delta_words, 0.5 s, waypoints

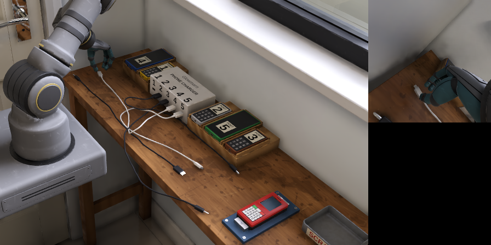R -220 856 1416, 0 100 0, 79 0 62, 17, tips 13 24 105, 17 54 105, 3 54 105. Base. Camera 1689, 3 60 80, 100 -5 0

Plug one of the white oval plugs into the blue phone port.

R left 3 down 22 away 4 tipaway 0 close 1t500500500i500500500m500501500 B500500500
